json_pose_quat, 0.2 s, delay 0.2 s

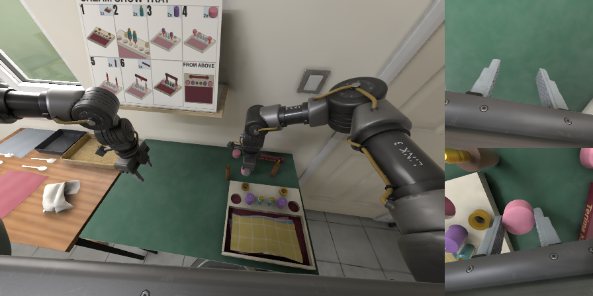R 521 -89 857, 1 0 -100, 99 -10 1, 44. L 425 322 951, 0 0 -100, 99 -10 0, 55. Base. Head 3 49. Camera 129 5 1444, 66 3 -75, 5 -100 0
{"right": {"position": [0.521, -0.089, 0.857], "rotation": [0.003, 0.743, 0.669, 0.003], "gripper": 0.044}, "left": {"position": [0.425, 0.322, 0.951], "rotation": [0.001, -0.742, -0.670, 0.000], "gripper": 0.055}, "base": [0.000, 0.000, 0.000], "head": [0.050, 0.849]}

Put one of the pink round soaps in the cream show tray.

{"right": {"position": [0.489, -0.132, 0.871], "rotation": [0.000, 0.744, 0.669, 0.000], "gripper": 0.034}, "left": {"position": [0.425, 0.322, 0.952]}}
